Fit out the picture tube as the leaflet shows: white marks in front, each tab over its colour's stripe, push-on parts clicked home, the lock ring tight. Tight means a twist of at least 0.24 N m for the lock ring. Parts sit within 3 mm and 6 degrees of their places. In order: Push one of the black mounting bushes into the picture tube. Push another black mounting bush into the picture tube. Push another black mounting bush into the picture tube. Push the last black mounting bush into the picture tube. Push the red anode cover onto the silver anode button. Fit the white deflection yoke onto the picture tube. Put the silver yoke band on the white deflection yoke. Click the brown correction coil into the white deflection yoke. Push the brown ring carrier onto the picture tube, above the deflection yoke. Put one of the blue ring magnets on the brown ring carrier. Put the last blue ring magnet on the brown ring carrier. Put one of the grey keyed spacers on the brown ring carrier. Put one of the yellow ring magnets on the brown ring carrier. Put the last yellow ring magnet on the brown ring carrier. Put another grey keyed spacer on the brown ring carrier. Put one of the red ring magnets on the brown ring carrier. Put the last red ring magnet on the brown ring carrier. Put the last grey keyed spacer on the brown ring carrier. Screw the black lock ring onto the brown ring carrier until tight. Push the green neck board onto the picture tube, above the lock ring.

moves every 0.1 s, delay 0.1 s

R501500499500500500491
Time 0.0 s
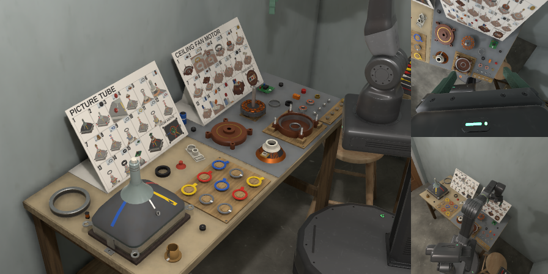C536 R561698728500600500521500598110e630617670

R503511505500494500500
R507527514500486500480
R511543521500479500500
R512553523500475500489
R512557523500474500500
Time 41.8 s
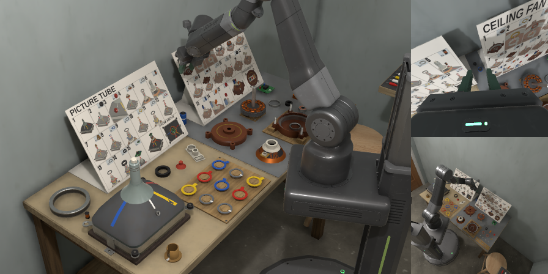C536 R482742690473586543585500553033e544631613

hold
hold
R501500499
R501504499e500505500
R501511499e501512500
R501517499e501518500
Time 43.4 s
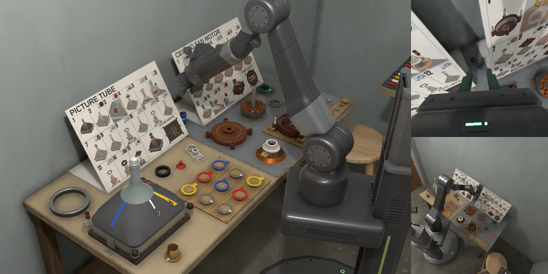C536 R482769690473586543585500553033e543656614

R501519499e501520500
R501519500e500520500
R501518500e500520500
R501518499e501520500
R501518499e501520499
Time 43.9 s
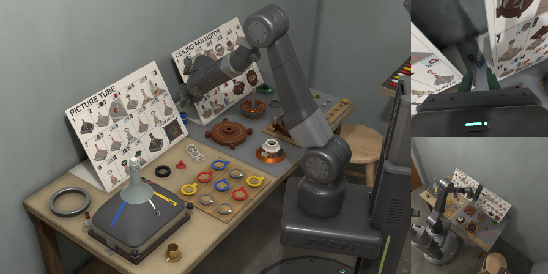C536 R482778690473586543585500553033e544665614

R501515499e503519498
R500508499e503513498
hold
R501500499
hold
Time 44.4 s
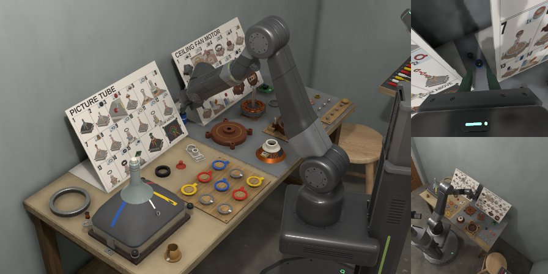C536 R482784690473586543585500553033e544673613

hold
hold
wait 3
R498506503
R496513506
R495516508500500501500
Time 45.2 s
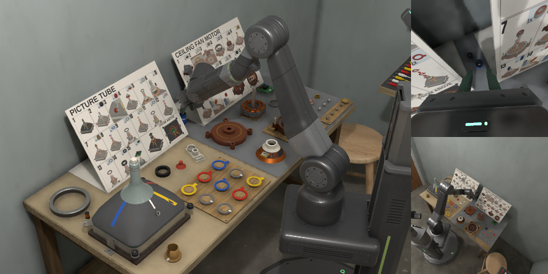C536 R482785690473586543585500553033e543674614

R496514507
R497512506
R497509504
R498506503
R499505502
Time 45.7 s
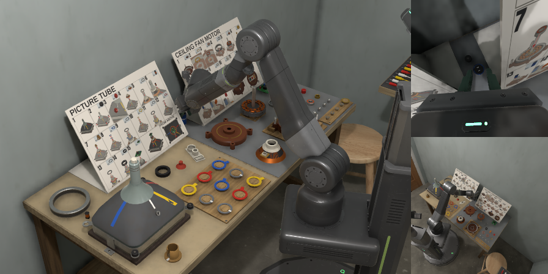C536 R479793694472586543585500553033e538679619

hold
hold
hold
R500499499501500500489
hold
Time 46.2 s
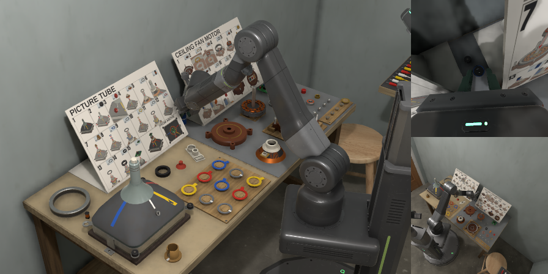C536 R479794695472586543585500553033e537680620

R501499499500500500500
R501499499
hold
hold
R501499499500500500496
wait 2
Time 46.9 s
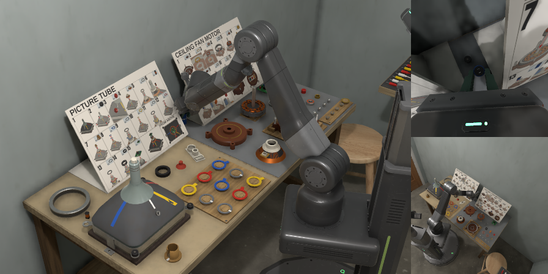C536 R479794695472586543585500553025e537680620

R501493498
R503487496
R511489490
R519495483
R522498480
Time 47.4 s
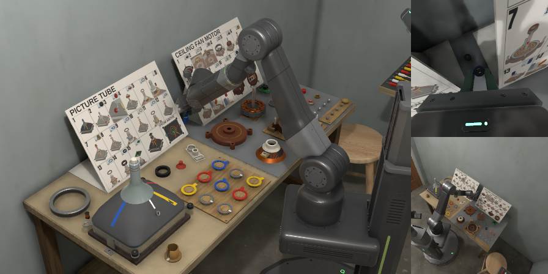C536 R482791692472586543585500553025e540677617

R522498479
R521499477
R517499476500501500500
R510500475500504500500
R503500474500508500500
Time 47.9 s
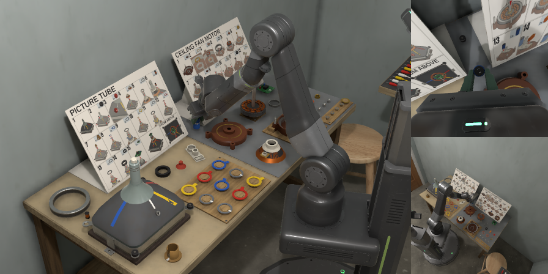C536 R492790680473586544585500552025e548671612

R496499475500510500500
R492499476500510500500
R491500477500510500500
R491501478500510501500
R494503485500507501500
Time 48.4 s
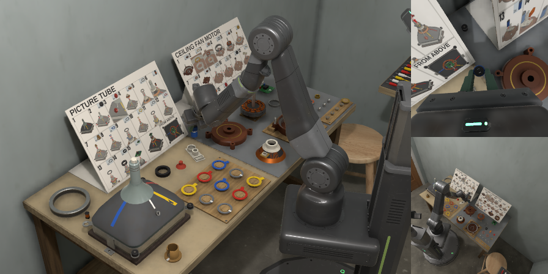C536 R489791667482586548593500535025e546670605

R497506492
R499507497
R500506499500500500500
R501503500
hold
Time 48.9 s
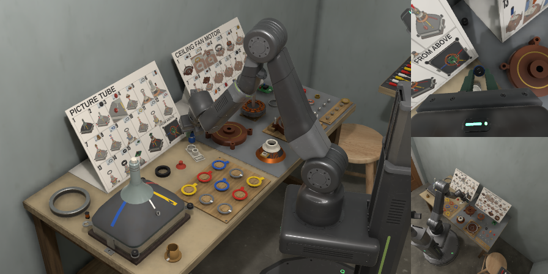C536 R488794664484586549595500531025e542671604

R501500499
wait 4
R501499500
R501499501
hold
hold
hold
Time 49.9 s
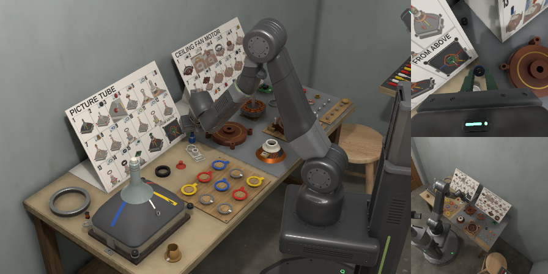C536 R488794664484586549595500531025e542671604

hold
R500500499500500500511
hold
hold
R501499500
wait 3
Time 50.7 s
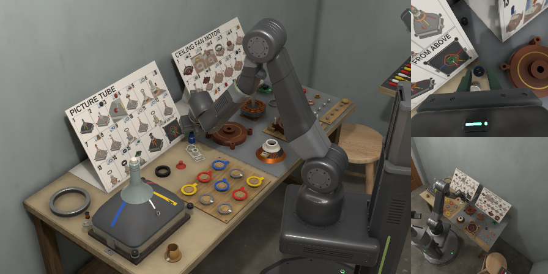C536 R488794664484586549595500531036e542672604

R503487494
R505476489500501500497
R504473492497503502500
R502478501494505505500
R500483508492508508500
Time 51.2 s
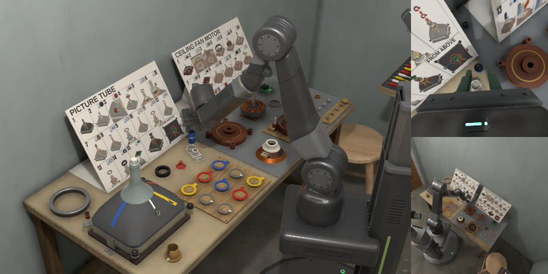C536 R489785662483587547596504528036e548668599

R500487512491510510500
R498490513490511511493
R497491514491511512489
R496491515492512513500
R496492516493512513495
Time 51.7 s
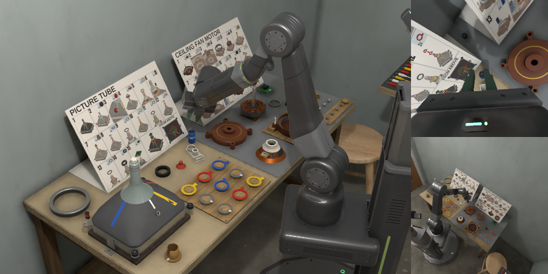C536 R487779670471589535596529504022e554666601

R494494517494512513500
R492495519494513512495
R490497520494514512500
R489499520494514512497
R488501520495514512500
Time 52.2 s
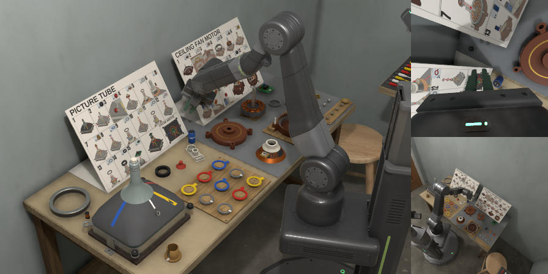C536 R482777680459585533584549476007e553668607

R488502520496514511493
R487502519497514512500
R488501518498514512500
R492501514498511509500
R495500509499507506500
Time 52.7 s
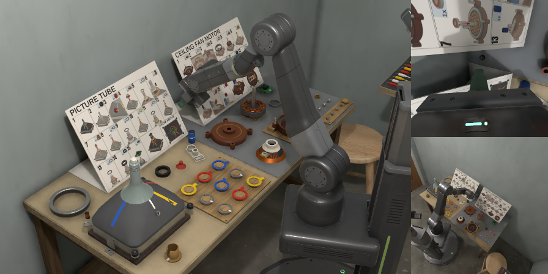C536 R476778691452578539563562454000e548671613

R498499504
hold
hold
hold
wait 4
R496505503
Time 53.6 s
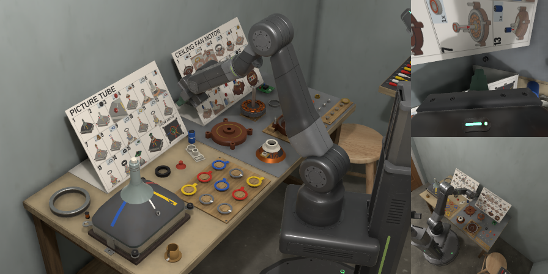C536 R475778692451577541561564452000e547672614

R492511506
R491514508
R491514507
R491514507501501501500
R491514507
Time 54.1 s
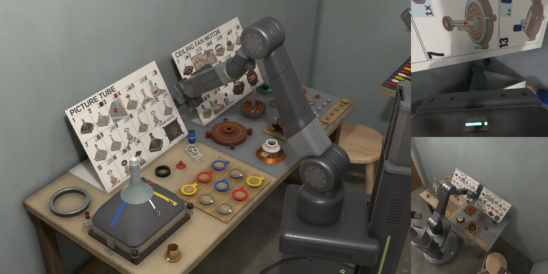C536 R470785696451577541560564452000e542676618

R491513507
R492513507
R493513506
R493511505
R494508504
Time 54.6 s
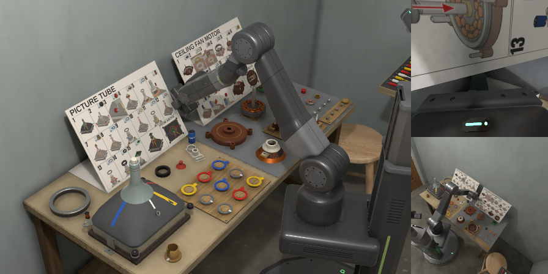C536 R466793700451577541560564452000e535683623

R495506503
R496505503
R497505503
R497506503
R497505502
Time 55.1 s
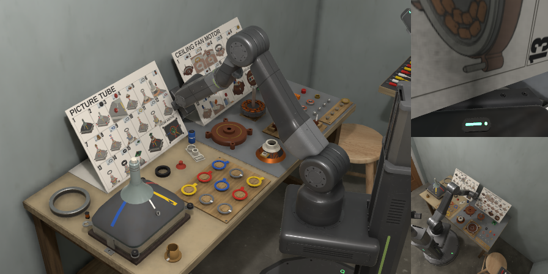C536 R463797702451576541560564452000e531687626

R498502501
hold
hold
hold
R503500496
R506500494500499500500
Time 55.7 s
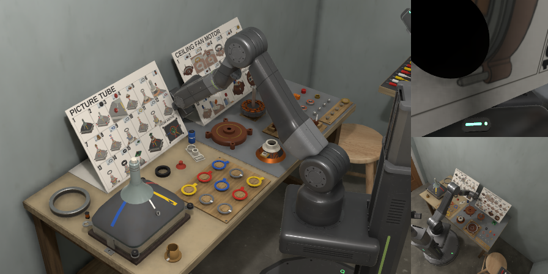C536 R462798703451576542560564452000e531688626

R507500494
R508500494499500500500
R509500492499500499500
R510499492499500498500
R511499491498500498500
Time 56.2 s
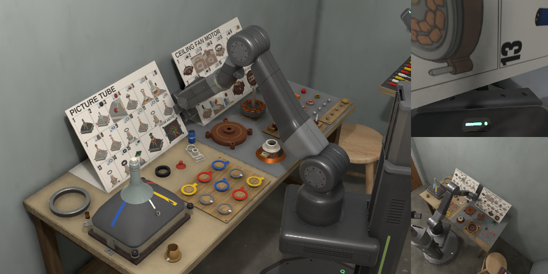C536 R466799699451577540561563452000e533686625

R511499491498500498500
R512499490497500497500
R513500489496500496500
R515500488496500495500
R515500488496500494500
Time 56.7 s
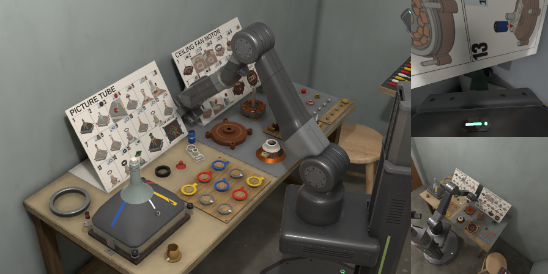C536 R473799694456582536564557449000e535683623

R513499489496500495500
R512500490496500496500
R513501490497500496500
R512499491497500496500
R511499491497500496500
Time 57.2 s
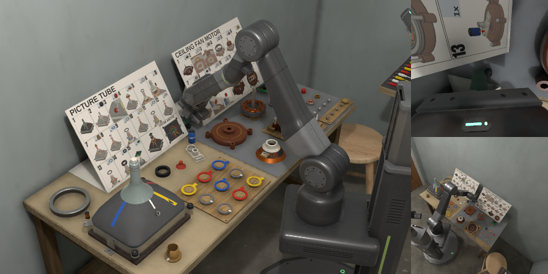C536 R480800689463588530569547445000e538680621

R510499491497500496500
R507499494
hold
R501500499
hold
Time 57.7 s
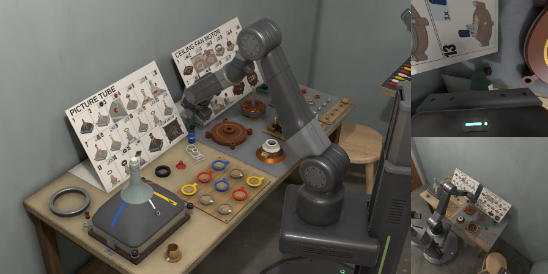C536 R483799686467591527571543444000e540678620

hold
hold
R502492498
R504484497500498499510
R508472493501495496506
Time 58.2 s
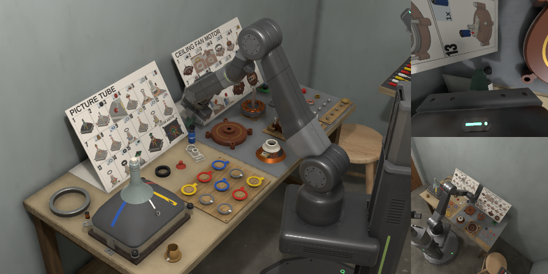C536 R484796686467591526572542444000e542677619

R511466490502492494508
R511469486502490493500
R510477483503489492507
R507486482504488492500
R505493482505486491505
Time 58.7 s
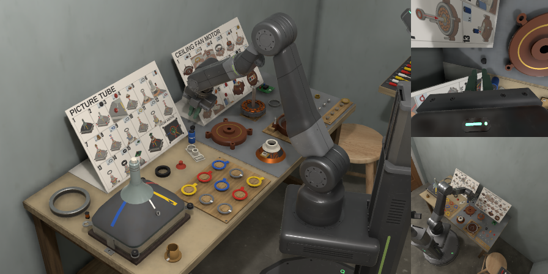C536 R488783679474593526584535459011e549670611

R505497483506486490500
R504497482506486491505
R504498482507486492500
R504498482508485492505
R504498482508486492500
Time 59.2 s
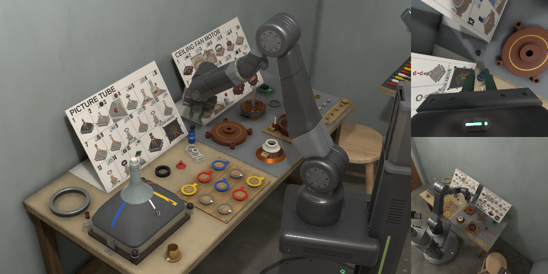C536 R490782670483593531597522488026e551667604

R504498482509486493505
R502500483509486493500
R500502485509486493500
R498506488509486494500
R496508491509486494503
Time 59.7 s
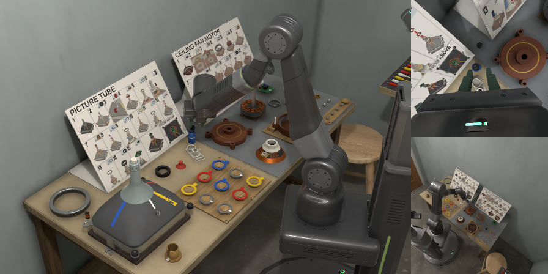C536 R491782661486589543598508517031e552666598

R496508494507489495500
R497505496505493498500
hold
hold
R500500500500500500500
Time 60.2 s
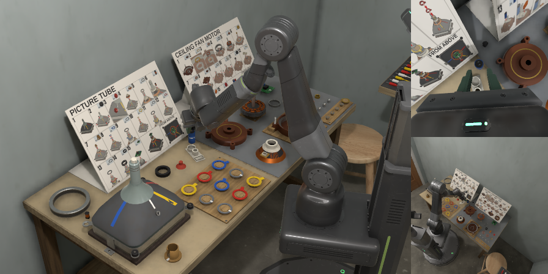C536 R490785659484586549595500531034e549667597

hold
hold
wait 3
R500508504
R498515509
R498517510
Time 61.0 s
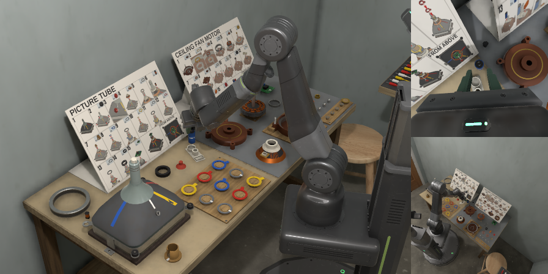C536 R489787659484586549595500531034e548667598

R498514508
R499510506
R499506504
R499502501
R500500500
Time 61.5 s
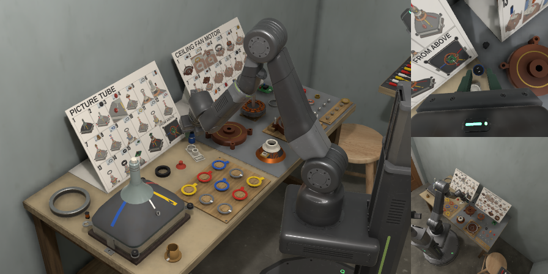C536 R488794664484586549595500531034e542671604

hold
R501500500500500500487
hold
R501499499
hold
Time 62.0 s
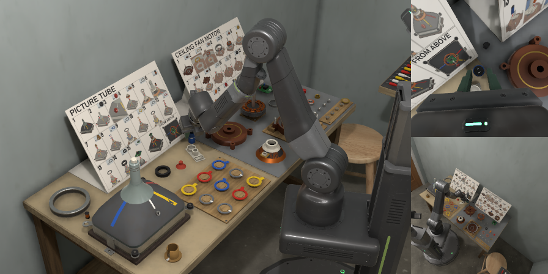C536 R488794664484586549595500531033e542672604

hold
hold
hold
R501499500500500500496
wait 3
R500490499
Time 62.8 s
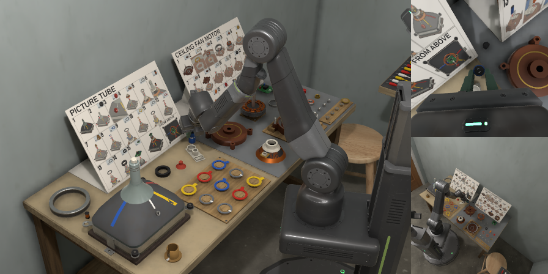C536 R488794664484586549595500531025e542672604

R500481500
R502479506500497501500
R505483514500494500500
R508489524500491500500
R508496530500488500500
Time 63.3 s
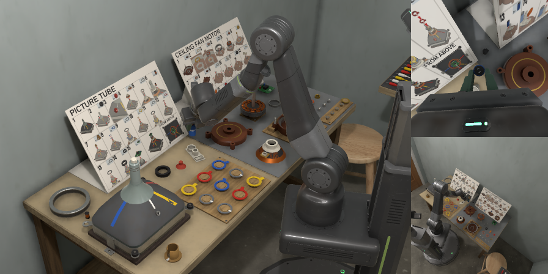C536 R489786668481586548593500537025e549668603

R505499533500487500500
R499499533501489500500
R491499529501493500500
R484499525
R479499522
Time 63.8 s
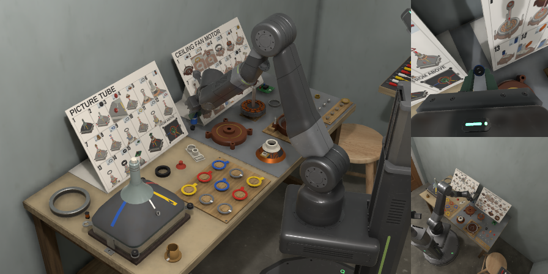C536 R489786684472586543585500553025e548671611

R479501520
R484505515
R490511509
R495515503
R499515500
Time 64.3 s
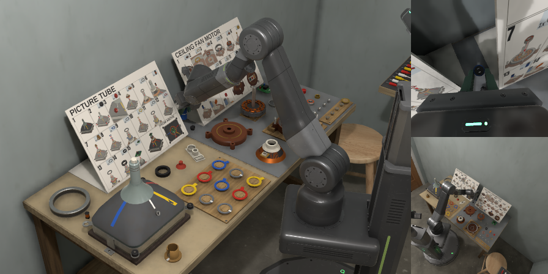C536 R479789694473586543585500553025e540677617

R501511499
R501506499
hold
R501500499
hold
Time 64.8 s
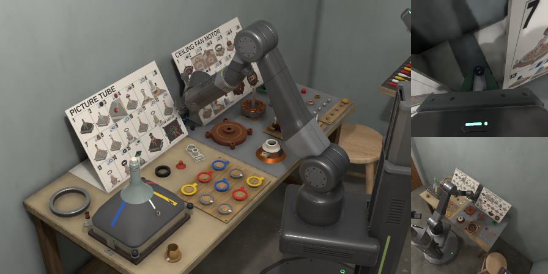C536 R479794694472586544584500553025e538680619

hold
hold
R501500499500500500510
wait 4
R500499499
hold
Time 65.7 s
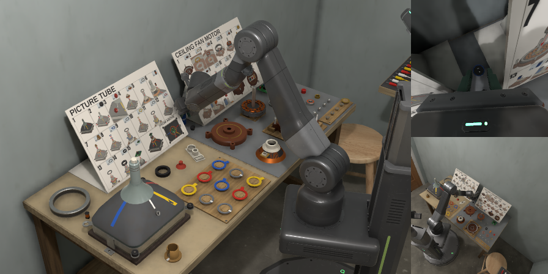C536 R479795694472586544585500553035e537680620

hold
hold
R505493494
R509487489499500500500
R511485487
R512487487499498499497
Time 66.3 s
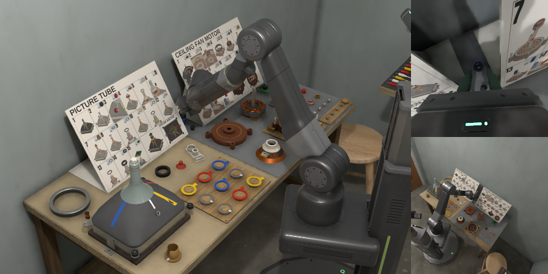C536 R482790691472586543584501554035e541676616

R513491488498495498497
R514494489497492498500
R513496490497490498500
R512498490498490498500
R510500492500490500500
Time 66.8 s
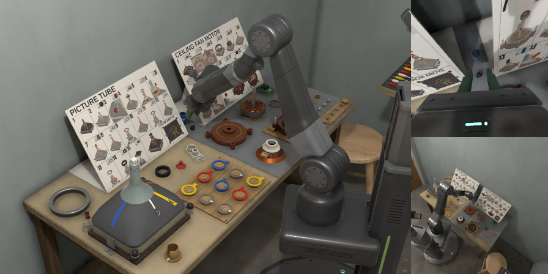C536 R488788686470588536577500564032e546672613

R507502495501490501500
R505503496502490502500
R505503496502490502500
R504504496502491503500
R503505497503491504500
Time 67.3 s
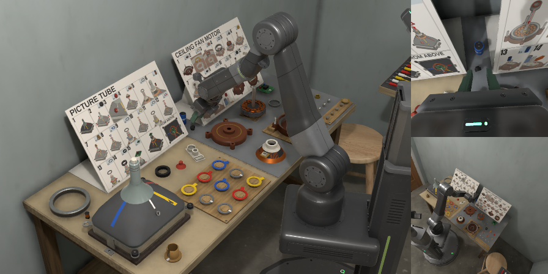C536 R491789683461586532563500577032e550671613

R502505497503491504500
R500505498503491505500
R499505499503491505500
R499505499503492505500
R500503498502494505500
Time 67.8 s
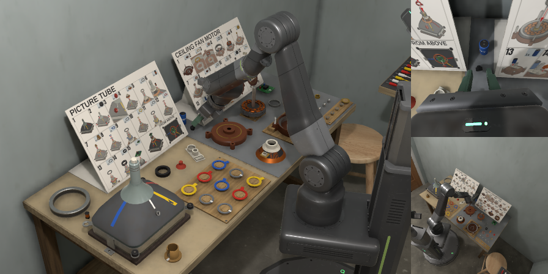C536 R491793683449581529550500587032e552671616

R500502498502495503500
hold
hold
hold
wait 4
R496506501500500501500
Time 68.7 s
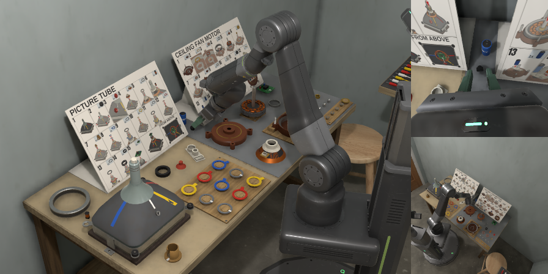C536 R491794682444578528545500589032e553672619

R493513503
R494514504
R496510502
R498506501
R498505500
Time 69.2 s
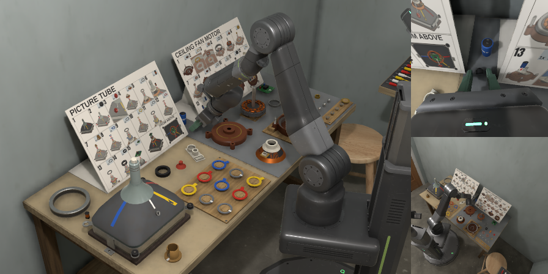C536 R488800684444578528545501589032e548676624

R499502500
hold
R501499499500500500484
R501499499
hold
hold
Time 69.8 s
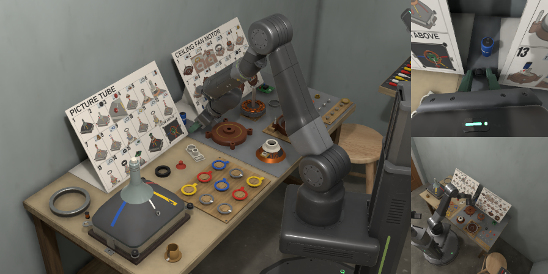C536 R488801684444578528545501589032e548676624

hold
hold
hold
R501499499501500500496
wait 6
R502490498498500497500
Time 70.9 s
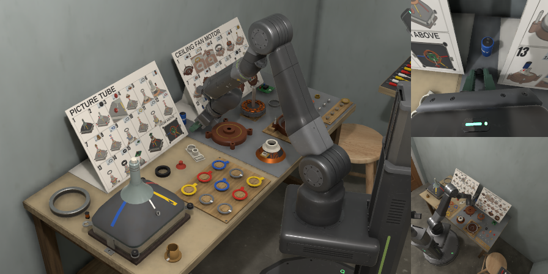C536 R488801684444578528545500589019e548676624

R503482497496499494500
R503483495496496491500
R503489494496493490500
R504493493496490489500
R504496493496488488500
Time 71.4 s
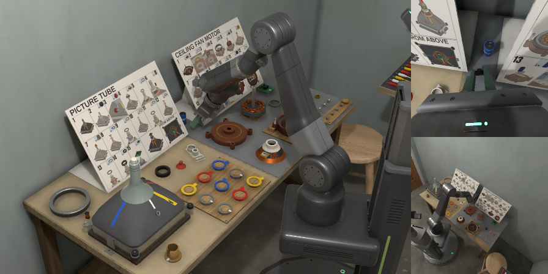C536 R489794682454587518538500593019e549673619

R504497493496487487500
R503496494496487487500
R504496494497487487500
R504496493498487487500
R504496493499487487500
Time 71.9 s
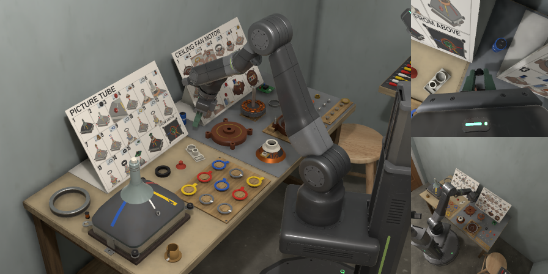C536 R491793679472596504516501599019e547675620

R504496494499487487500
R504497494500487488500
R503498493501486488500
R503498493502486487500
R503499493502487487500
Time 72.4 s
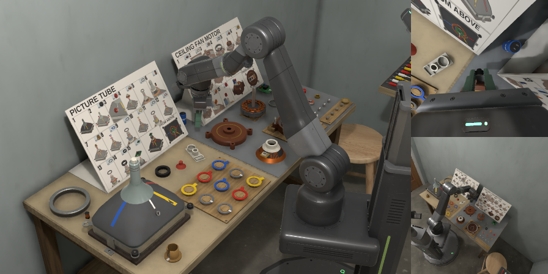C536 R493791676498600499488500599019e540677618

R503499494502487488500
R503500494503486488500
R503501494504486488500
R502502494505487488500
R502502495505487489500
